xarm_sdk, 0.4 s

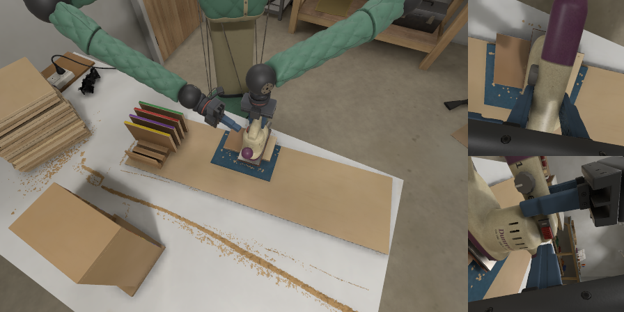R 797 -45 973, 59 77 -23, 14 18 97, 0. L 774 31 960, 1 1 -100, 41 91 1, 34. Base. Camera 1306 -76 1669, -49 1 -87, 8 100 -3
right.set_servo_cartesian([796.6, -45.0, 973.2, 103.0, -0.1, 142.6])
right.set_gripper_position(0)
left.set_servo_cartesian([773.8, 31.0, 960.2, 179.5, 0.2, 155.5])
left.set_gripper_position(266)
base.move(0.0, 0.0, 0.0)

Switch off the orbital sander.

right.set_servo_cartesian([792.5, -53.6, 972.6, 103.0, -0.1, 142.6])
left.set_servo_cartesian([768.6, 22.3, 954.8, 180.0, -0.3, 155.5])
left.set_gripper_position(189)
base.move(-0.1, -0.1, 0.0)
